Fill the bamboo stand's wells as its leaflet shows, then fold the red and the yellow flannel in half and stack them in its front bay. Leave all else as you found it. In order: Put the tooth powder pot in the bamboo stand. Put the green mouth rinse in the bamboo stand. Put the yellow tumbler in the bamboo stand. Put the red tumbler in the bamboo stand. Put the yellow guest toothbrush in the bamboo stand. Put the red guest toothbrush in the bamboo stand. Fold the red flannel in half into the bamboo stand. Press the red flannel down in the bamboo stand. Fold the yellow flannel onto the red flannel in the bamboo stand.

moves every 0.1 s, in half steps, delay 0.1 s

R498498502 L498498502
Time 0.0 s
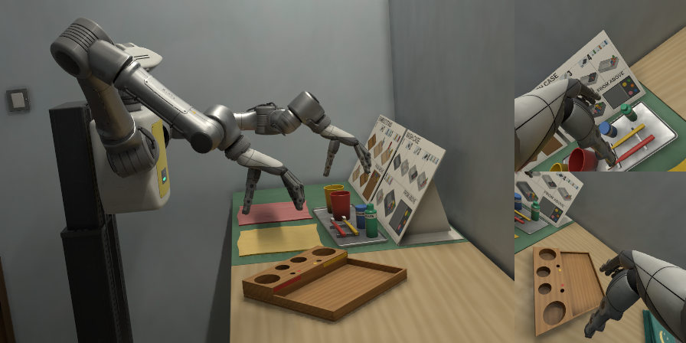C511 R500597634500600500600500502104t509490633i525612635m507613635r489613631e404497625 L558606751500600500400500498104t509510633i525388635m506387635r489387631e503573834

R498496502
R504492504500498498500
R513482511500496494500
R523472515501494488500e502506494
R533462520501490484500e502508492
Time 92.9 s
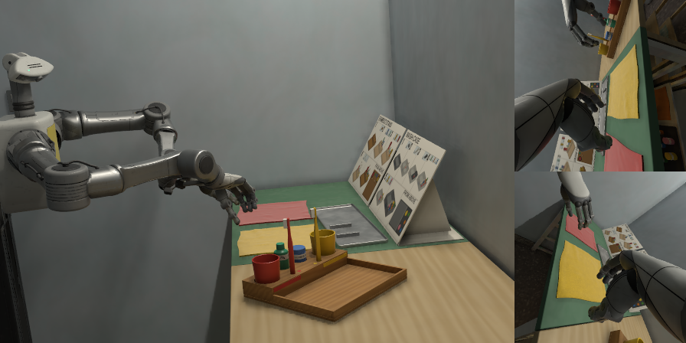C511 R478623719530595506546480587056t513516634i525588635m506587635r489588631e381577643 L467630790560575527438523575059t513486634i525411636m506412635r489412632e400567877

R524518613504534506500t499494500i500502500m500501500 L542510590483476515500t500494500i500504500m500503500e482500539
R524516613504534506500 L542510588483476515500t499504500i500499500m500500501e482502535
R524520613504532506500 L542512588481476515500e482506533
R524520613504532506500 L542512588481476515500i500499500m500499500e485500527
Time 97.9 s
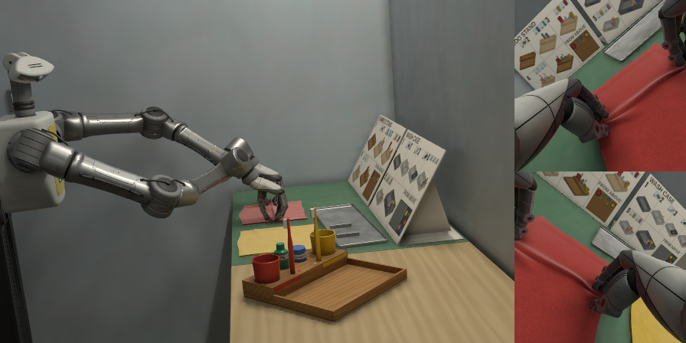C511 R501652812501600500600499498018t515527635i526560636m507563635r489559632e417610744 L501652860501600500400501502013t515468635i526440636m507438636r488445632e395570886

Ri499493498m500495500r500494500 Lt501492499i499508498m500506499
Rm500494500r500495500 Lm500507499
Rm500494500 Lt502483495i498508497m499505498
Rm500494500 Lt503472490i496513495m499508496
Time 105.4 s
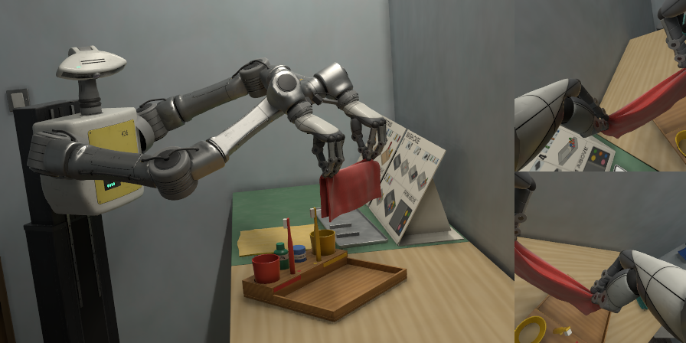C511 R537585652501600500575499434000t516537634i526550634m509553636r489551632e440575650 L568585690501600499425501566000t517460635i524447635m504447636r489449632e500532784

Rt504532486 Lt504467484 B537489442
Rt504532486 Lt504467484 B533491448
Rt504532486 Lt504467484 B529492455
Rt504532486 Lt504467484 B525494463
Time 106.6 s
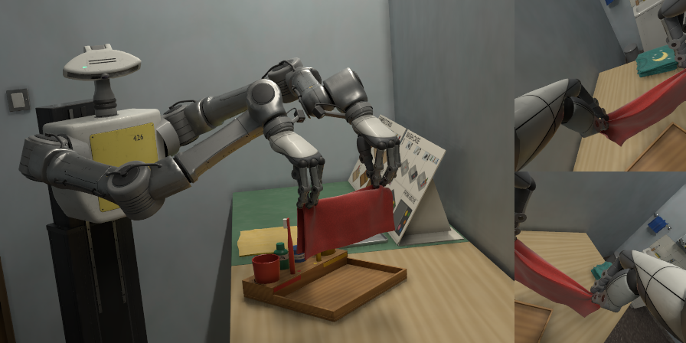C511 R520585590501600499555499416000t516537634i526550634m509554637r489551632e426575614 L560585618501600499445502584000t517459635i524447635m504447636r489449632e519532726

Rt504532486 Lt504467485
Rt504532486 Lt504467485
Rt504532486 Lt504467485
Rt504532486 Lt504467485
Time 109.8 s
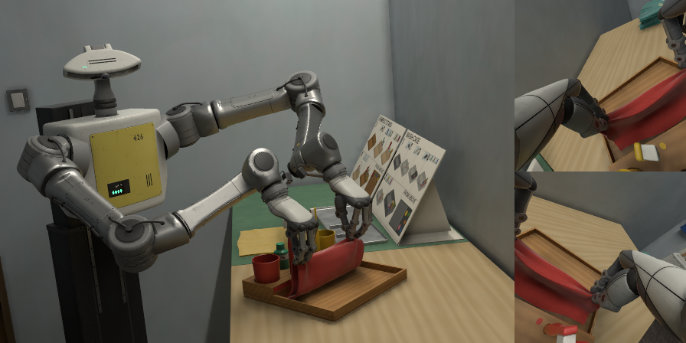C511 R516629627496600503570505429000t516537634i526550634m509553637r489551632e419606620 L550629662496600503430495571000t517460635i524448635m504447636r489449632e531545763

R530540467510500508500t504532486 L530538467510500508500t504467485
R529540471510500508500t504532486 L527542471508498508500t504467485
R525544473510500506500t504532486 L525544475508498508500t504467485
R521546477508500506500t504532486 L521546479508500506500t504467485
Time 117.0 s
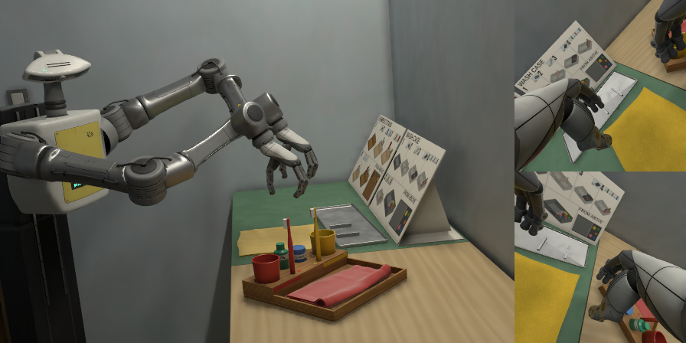C511 R510612721489599503597512478056t513515634i525587635m507587635r489587631e419586678 L519611766489599504403488522056t513485634i525413635m507413635r488413631e459531847

R474592531500484490500 L448590537498482492500
R477592529500484490500 L450588536498484492500
R477590525500482492500 L450588534498484492500e505556518
R479582521498484492500 L456586530498484492500e508556508
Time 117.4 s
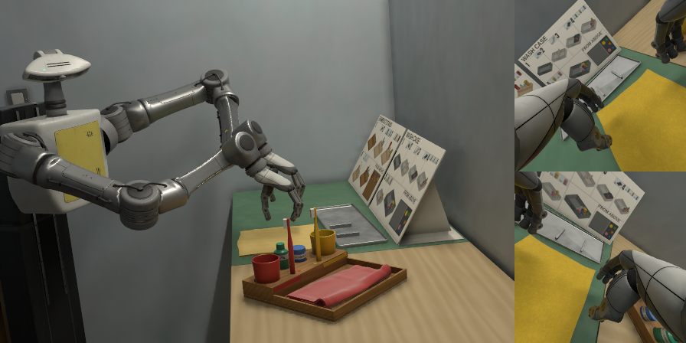C511 R505631727495600501599505490056t513515634i525587635m507587635r489587631e413601677 L509630774495600502401495510056t513485634i525413635m507413635r488413631e459542854

R485572515500486492500 L465578522498486492500e508556504
R492558508 L479564511498490496500e508550498
R496544502500498498500 L492548504e508536490
R498522500 L498524500500500500500
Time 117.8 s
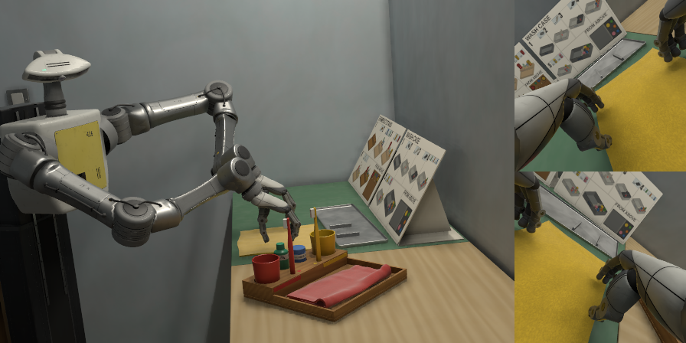C511 R503647731500600500600500500056t513515634i525587635m507587635r489587631e408610676 L502647779500600500400500500056t513485634i525413635m507413635r488413631e460553856

L498506500
hold
hold
R496498498
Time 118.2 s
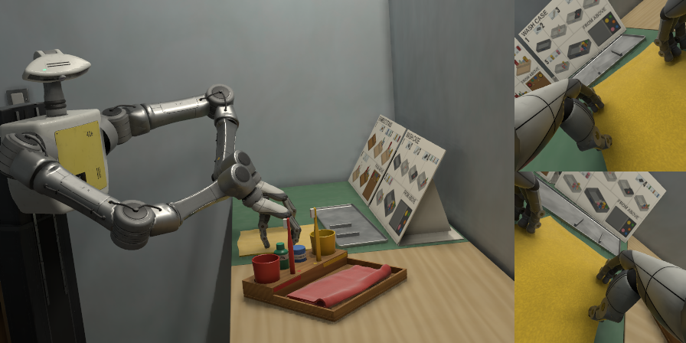C511 R503650731500600500600500500056t513515634i525587635m507587635r489587631e407612677 L502650780500600500400500500056t513485634i525413635m507413635r488413631e461555856

hold
L500498498
hold
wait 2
R498506500t501505500i500496500m500497500r500497500 L496504500500500498500t501496500i500504500m500503500r500503500
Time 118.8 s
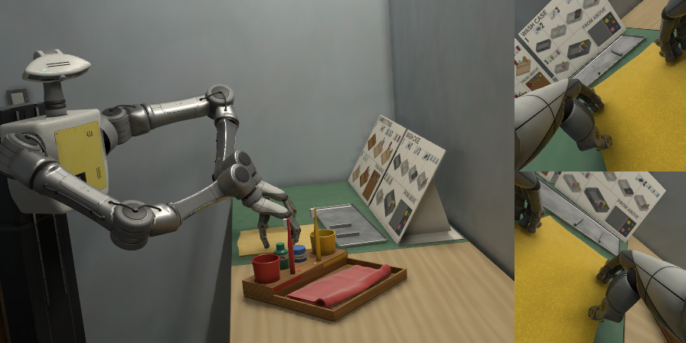C511 R503650731500600500600500500056t513515634i525587635m507587635r489587631e407612676 L503650779500600500400500500056t513485634i525413635m507413635r488413631e461555855

R498512500500500498500t501506500i500495500m500495500r500495500 L496512500t501495500i500505500m500505500r500505500
R496510500t501506500 L496510500500502498500t501495500i500505500
Rt501504500i500496500m500495500r500495500 Lt501496500i500505500m500505500r500505500
Rt501504500i500496500m500495500r500495500 Li500505500m500505500r500505500
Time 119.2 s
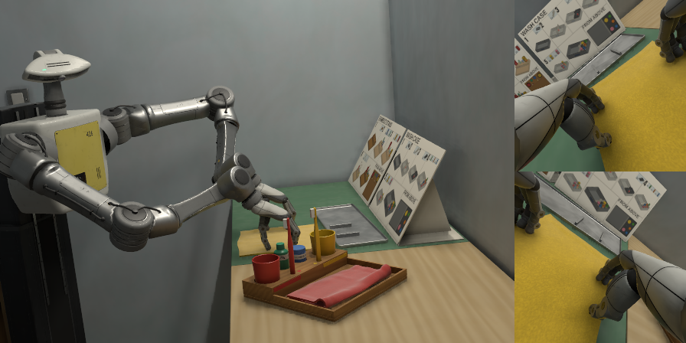C511 R502652731501600500600499500048t513519634i525583635m507583635r489583631e406613677 L502652779501600500400501501049t513482634i525417635m507417635r488417631e461556855

Rt501504500i500496500m500495500r500495500 L498500498t501496500i500505500m500505500r500505500
Rt501505500i500496500m500495500r500495500 Lt501496500i500505500m500505500r500505500
Ri500496500m500495500r500495500 Lt501495500i500506500m500505500r500505500
Rt501506500i500496500m500495500r500495500 Lt501495500i500506500m500505500r500505500
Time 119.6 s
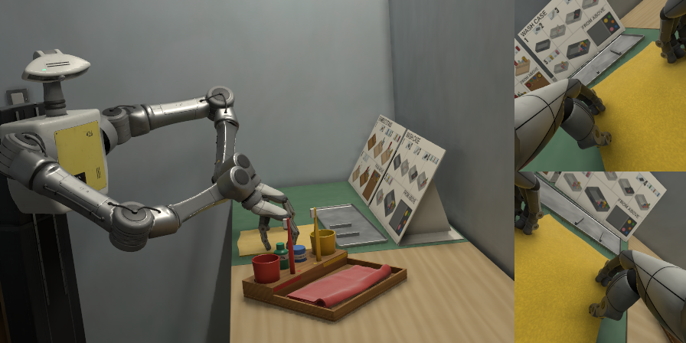C511 R502652731501600500600499500043t513520634i525579635m507579635r489577631e406613677 L502652779501600500400501501042t514480634i525423636m507421636r488423631e461556855

Rt501506500i500495500m500495500r500495500 Lt501495500i500506500m500506500r500505500
Rt501507500m500494500r500495500 Lt501494500i500506500m500506500r500505500
Rt501507499i500495500m500494499r500495500 Lt501494500i500507500m500506500r500505500
Rt501508499i500495500m500494499r500495500 Lt501494499i500507499m500507499r500505500
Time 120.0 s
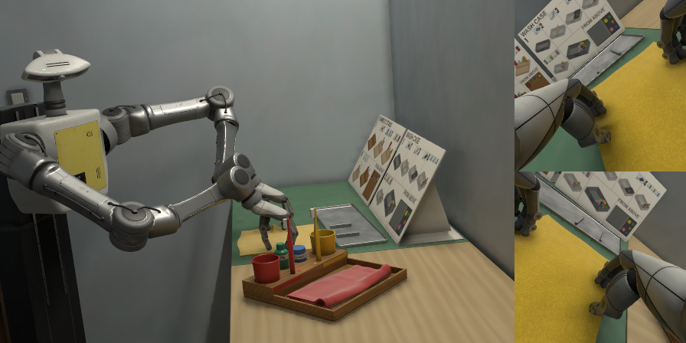C511 R502652731501600500600499500036t514522635i525574635m507574636r489570631e406613677 L502652779501600500400501501033t514477635i525429636m507426636r488430631e461556855

Rt501508499i500495500m500494499r500495500 Lt501493499i500507499m500507499r500505500
Ri500495500m500495500r500495500 Li500507499m500507499r500505500
Rt501506500i500494500m499495500r500495500 Lt501495500m500506500r500505500
Rt501506500i500494500m499495500r500495500 Lt501496500i500505500m500506500r500505500
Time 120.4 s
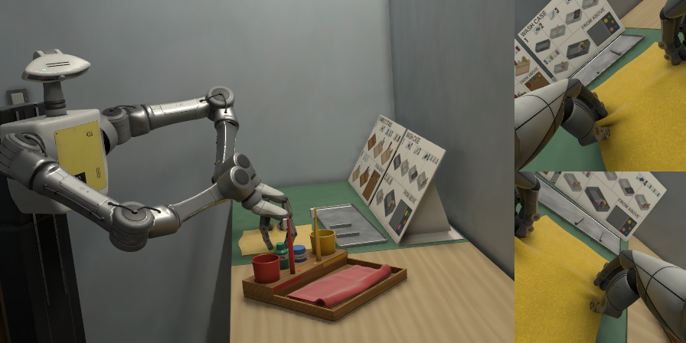C511 R502652731501600500600499500027t515526634i525569636m507569636r489564631e406613677 L502652779501600500400501501021t515471634i525436635m507433635r489436631e461557855

Rt501506500i500494500m500494500r500495500 Lt501495500i500505500m500506500r500505500
Rt501508500i500493500m500494500r500495500 Lt501494500i500505500m500507499r500505500
Rt501509499i500493499m500494499r500495500 Lt501494500i500506500m499507499r500505500
Rt502509499i500493499m500493499r500495500 Lt501494500i499506500m499507499r500505500
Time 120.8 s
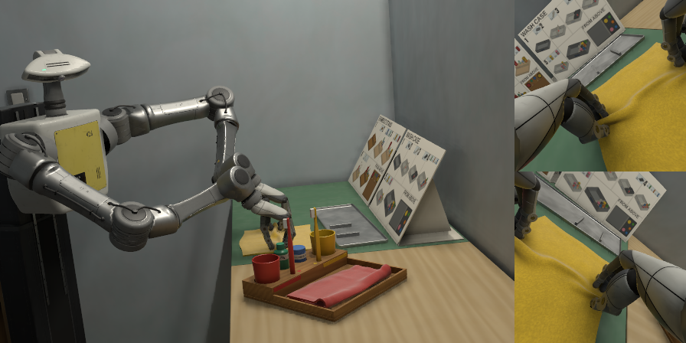C511 R502652731501600500600499500018t515529635i525563636m507564636r489558631e406613677 L502652779501600500400501501012t516468634i525441636m507438636r489442631e461556855

Rt501504499i499493499m500493499r500495500 Lt501493500i499506499m500506500r500505500
Rm500494500r500495500 Lt501492499i499506498m500506499r500505500
Ri499494499m500494499 Lt501497499i500504499m500507499
Ri500494499m500494499 Lt501493499i499504499m500503499
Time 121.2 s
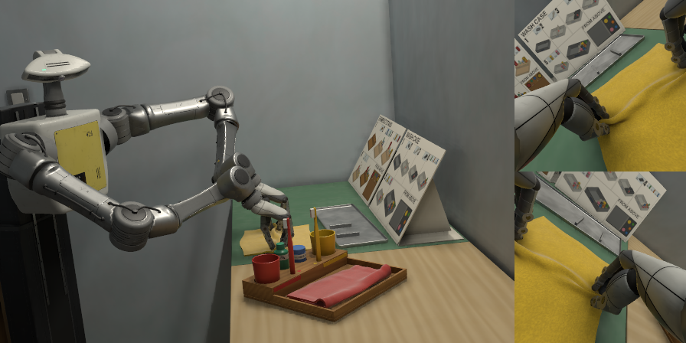C511 R502652731501600500600499500010t515531635i525556636m507558636r489552632e406613677 L503652779501600500400501501007t516467636i525444636m507443636r488448632e461556855

Rm500493499 Lt502481495i498508497m499505497
Rt502516496i498494497m499496498 Lt504470489i496514494m499508495
Rt503528491i496488495m499493496 Lt505463484i495518491m499511494
Rt505537486i495484492m499490494 Lt504465485i495518492
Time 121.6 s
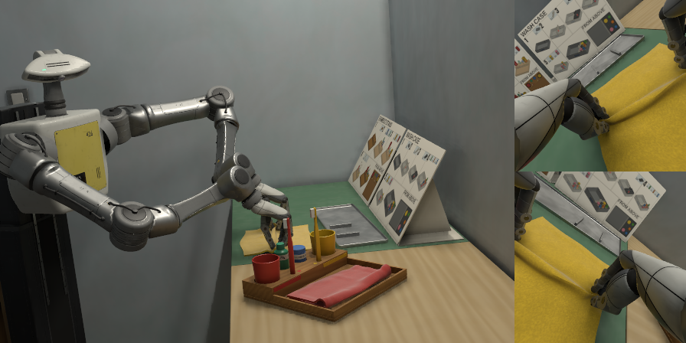C511 R503652731501600500600499500005t515532635i525552635m507555636r489551631e406613677 L502652779501600500400501501002t516464635i525447635m506445635r489449632e461556855

Rt504534487 Lt504466485
R498502498t504533486 Lt504466485
Rt504533486 Lt504465485
Rt504533486m498488495 Lt504465485
R498500500t504533486i494485493m498488494 L498498500t504465485
R498486500t504533486 L498484500t504465484i494518491m499511495
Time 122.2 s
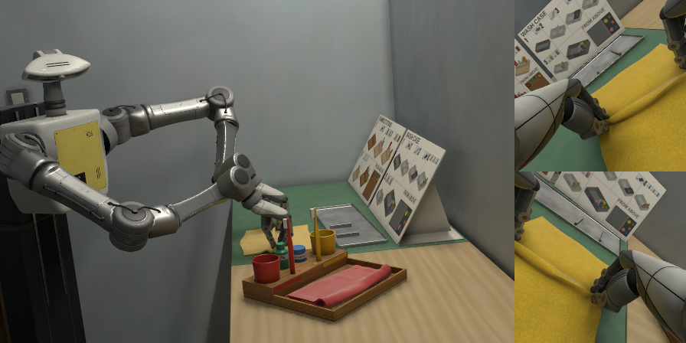C511 R502652731501600500600499500000t516537634i526551635m508556636r489551631e406613677 L502652779501600500400501501000t516462635i525448635m507445635r489449632e461556855

R498466500t504534486m498487494 L498464500t504465484
R498446498t504535485i494484492e512472491 L498444500t504465484
R496430498t504535485e516464491 L496430500t504465485e492456506
R496412498t504535485m496486493e520456493 L496412500t504465485e488444507
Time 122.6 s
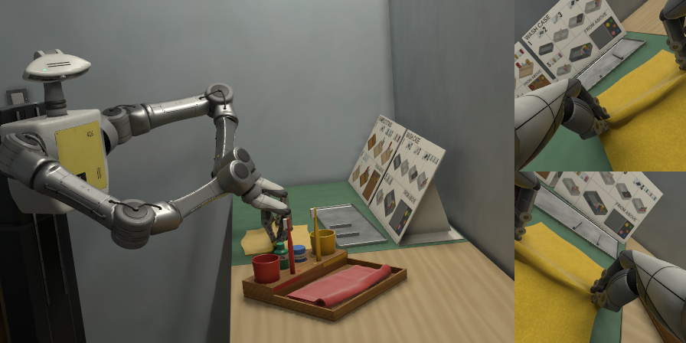C511 R503646731501600500600499500000t516537635i526551635m510555637r489551631e408610676 L503646779501600500400501501000t516462635i526448635m506446635r489449632e460553857

R498398498t504535485e522450495 L498398500t504465485e483440511
R498390500t504535485e526444497 L498392498t504465485e479440511
R498390500500500500500t504535485e526442499 L498390498t504465485e480442509
R498390498t504535485e524438501 L496390500t504465485e478444509
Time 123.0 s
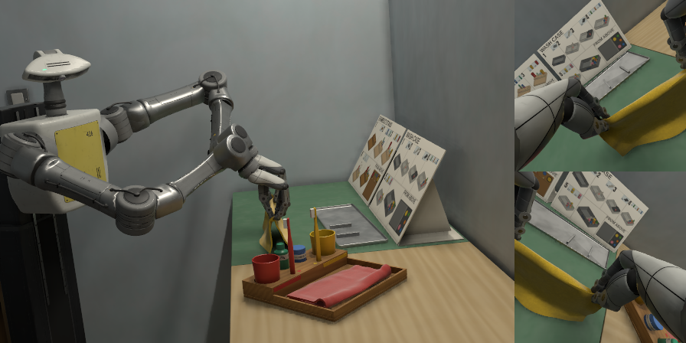C511 R503626731501600500600499500000t516537635i525551635m510556637r489551631e412600674 L503626779501600499400501501000t516462635i526447635m507446635r489449632e456540860

R498390498t504534485 L496390500t504465485e478448505
R496390500t504534485 L498390498t504465484e478452505
R496390500t504534485 L498390500t504465484e478456503
R498388498t504535485 L498388498t504465484e478454501
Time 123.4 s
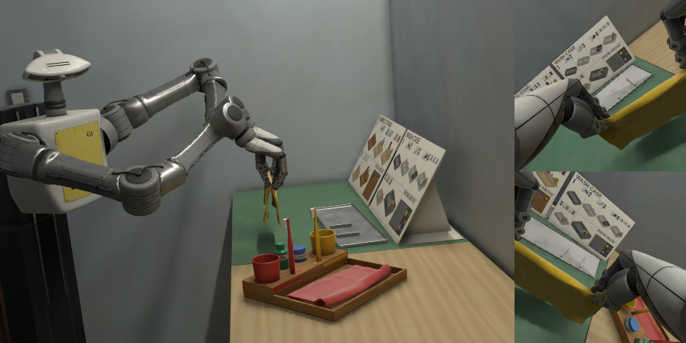C511 R502603731501600500600499500000t516538635i525552635m510556637r489551631e416587674 L502603779501600499400501501000t517461635i526447635m507446636r489449632e450529863

R498390498t504535485 L496390498t504465484e478456499
R496392498t504534485 L496392498t504465484e480460495
R496398498t504534485 L496398500t504465484e484466493
R498416500t504534485 L498416500t504465484e488472493
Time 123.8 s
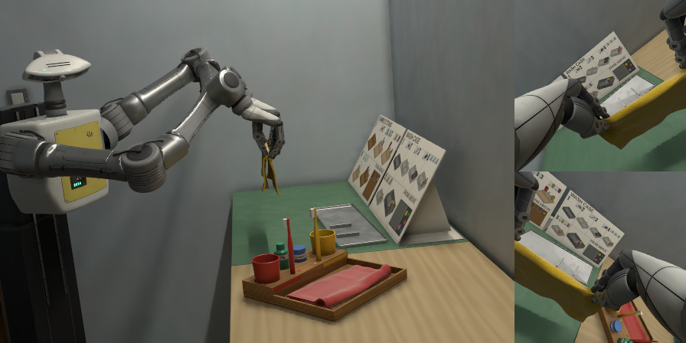C511 R502581731501600500600499500000t516538635i525552635m510556637r489551631e420573676 L502580779501600499400501501000t517461635i526447635m507446636r489449632e444519864

R498440500t504535485 L498440500t504465484
R498468500t504535485 L498468498t504465484
Rt504534485 Lt504465484
R496498498t504534485 Lt504465484
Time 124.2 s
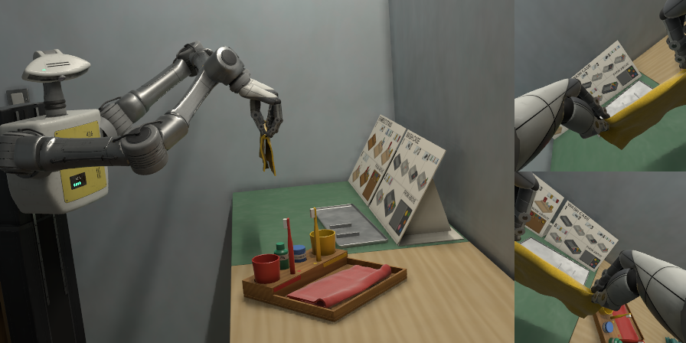C511 R503567731501600500600499500000t516538635i525552635m510556637r489551631e421563678 L502567779501600500400501501000t517461635i526447635m507446636r489449632e442515864

Rt504534485 Lt504465484
Rt504534485 Lt504465484
Rt504534485 Lt504465484
Rt504534485 L496498500t504465484
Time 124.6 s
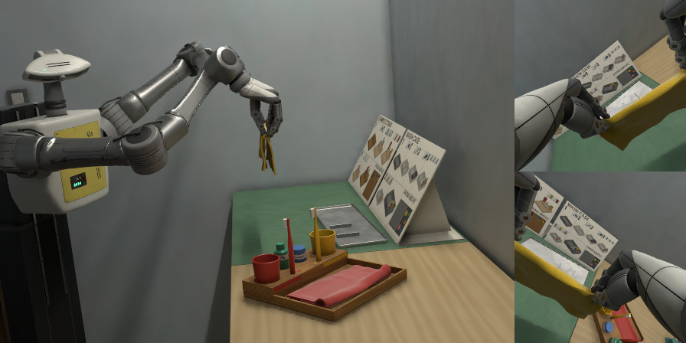C511 R502567731501600500600499500000t516538635i525552635m510556637r489551631e421563678 L502567779501600500400501501000t517461635i526447635m507446636r489449632e442515864

Rt504534485 L496498500t504465484
Rt504534485 Lt504465484
Rt504534485 L496498500t504465484
Rt504534485 Lt504465484
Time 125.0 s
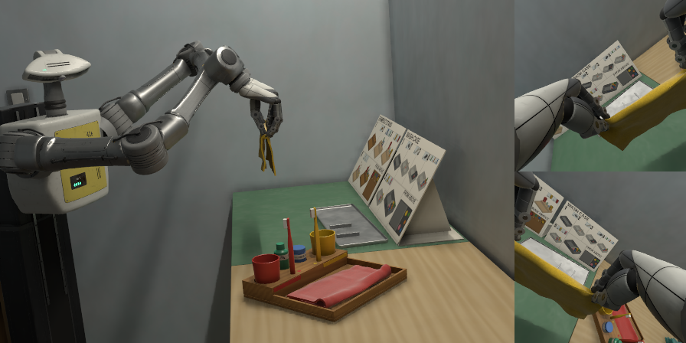C511 R502567731501600500600499500000t516538635i525552635m510556637r489551631e421563678 L502567779501600500400501501000t517461635i526447635m507446636r489449632e442515864

Rt504534485 Lt504465484
Rt504534485 Lt504465484
Rt504534485 Lt504465484
Rt504534485 Lt504465484
Rt504534485 Lt504465484
Rt504534485 Lt504465484 B502500498
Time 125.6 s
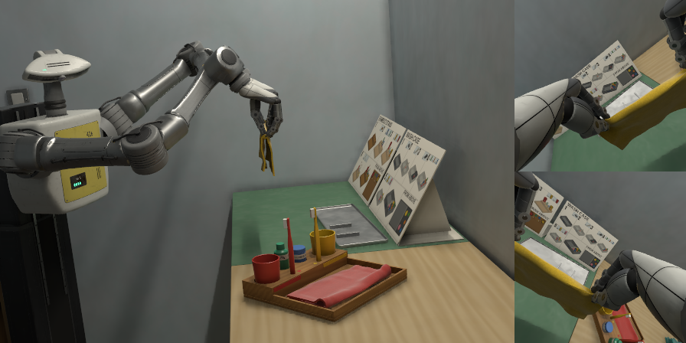C511 R502567731501600500600499500000t516538635i525552635m510556637r489551631e421563678 L502568779501600500400501501000t517461635i526447635m507446636r489449632e442515864

Rt504534485 Lt504465484 B508499493
Rt504534485 Lt504465484 B517498485
Rt504534485 Lt504465484 B526496478
Rt504534485 Lt504465484 B534495472
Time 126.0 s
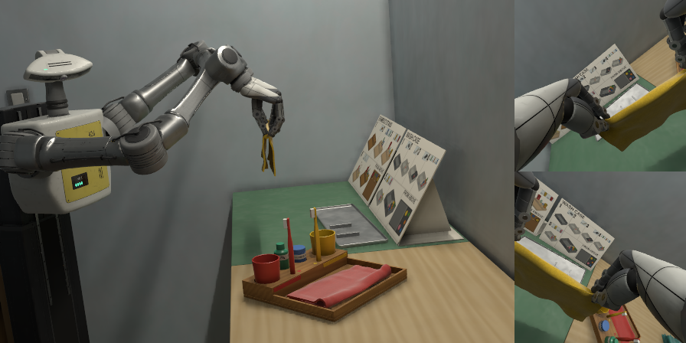C511 R504567726502600500600498498000t516538635i525552635m510556637r489551631e422563674 L505567775501600499400501503000t517461635i526447635m507446636r489449632e447515860

Rt504534485 Lt504465484 B540494466
Rt504534485 Lt504465484 B545493461
Rt504534485 Lt504465484 B549493459
Rt504534485 Lt504465484 B550493458
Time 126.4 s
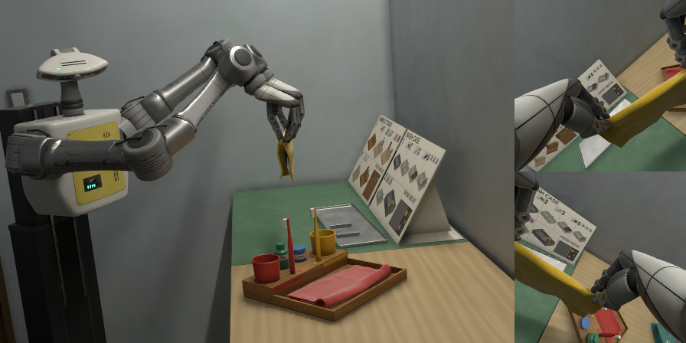C511 R514568700501600500599499488000t516538635i525552635m510556637r489551631e427563657 L519568749501600500401501513000t517461635i526447635m507446636r489449632e469515839

Rt504534485 Lt504465484 B551492456
Rt504534485 Lt504465484 B550492457
Rt504534485 Lt504465484 B547493460
Rt504534485 Lt504465484 B542493464
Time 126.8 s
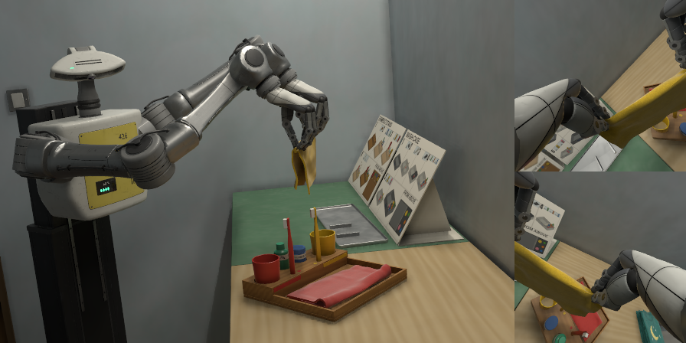C511 R522568662501600500597499474000t516538635i525552635m510556637r489551631e430563635 L535568709501600500404501526000t517461635i526447635m506446635r489449632e495515810

Rt504534485 Lt504465484 B537494468
Rt504534485 Lt504465484 B530496474
R496496502t504534485 Lt504465484 B522497481
Rt504534485 Lt504465484 B513498489
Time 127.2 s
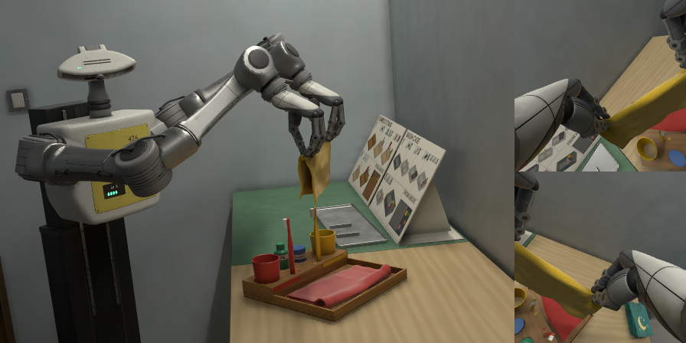C511 R525568640501600500594499467000t516538635i525552635m510556637r489551631e430563617 L540568686501600500406501534000t517461635i526447635m506446635r489449632e512515786

Rt504534485 Lt504465484
Rt504534485 Lt504465484
Rt504534485 Lt504465484
Rt504534485 Lt504465484
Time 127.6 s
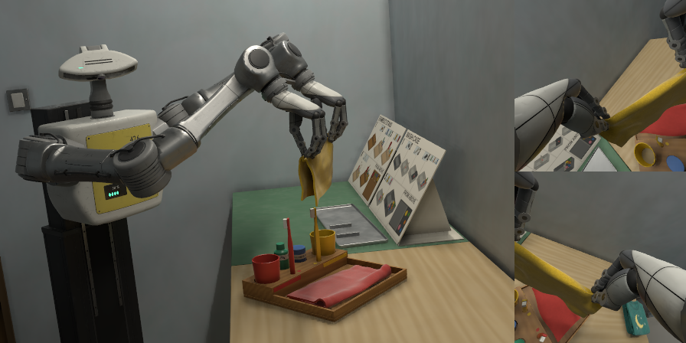C511 R525567635501600499594499465000t516538635i525552635m510556637r489551631e430563614 L541567681501600499407501536000t517461635i526447635m506446635r489449632e515515781

Rt504534485 Lt504465484
Rt504534485 Lt504465484
Rt504534485 Lt504465484
Rt504534485 Lt504465484
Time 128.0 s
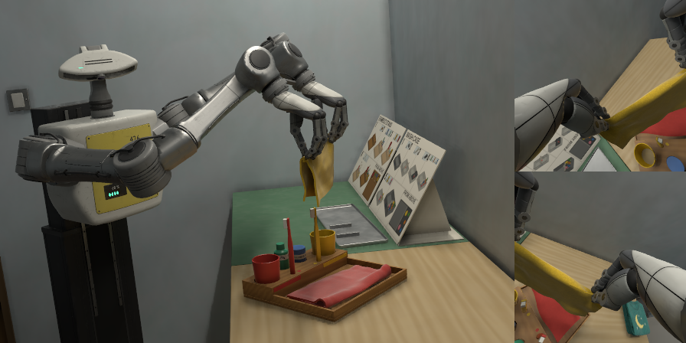C511 R525568635501600500594499465000t516538635i525552635m510556637r489551631e430563614 L542568680501600500407501536000t517461635i526447635m506446635r489449632e515515781

Rt504534485 Lt504465484
Rt504534485 Lt504465484
Rt504534485 Lt504465484
Rt504534485 Lt504465484
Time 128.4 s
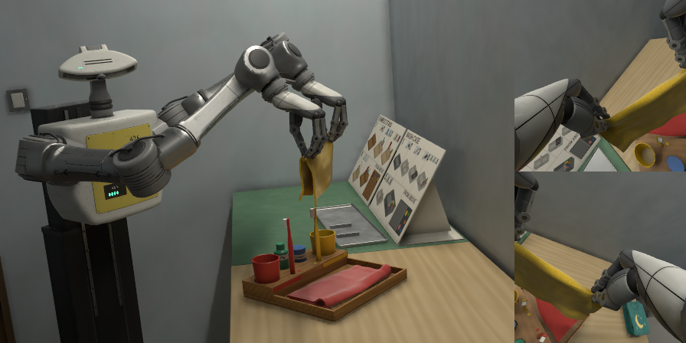C511 R525567635501600499594499465000t516538635i525552635m510556637r489551631e430563614 L542567681501600499407501536000t517461635i526447635m506446635r489449632e515515781

Rt504534485 Lt504465484
Rt504534485 Lt504465484
Rt504534485 Lt504465484
Rt504534485 Lt504465484
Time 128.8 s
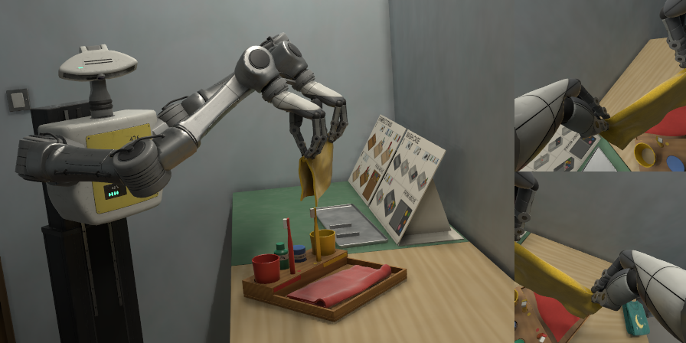C511 R525567635501600499594499465000t516538635i525552635m510556637r489551631e430563614 L542568681501600499407501536000t517461635i526447635m506446635r489449632e515515781

Rt504534485 Lt504465484
R486488497500506500500t504534485 L494486494500506500500t504465484
R470470495500514500500t504534485 L491470486500514500500t504465484
R452464494500522500500t504534485 L489464477500524500500t504465484
